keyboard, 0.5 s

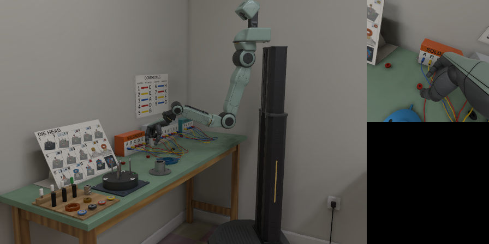R -197 485 2018, -19 94 -28, -83 0 56, 25, tips 19 26 149, 20 87 150, 8 52 89, -13 48 80. Base. Camera 586, 0 18 98, 100 0 0

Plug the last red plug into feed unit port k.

> d41 r84 s24 z2
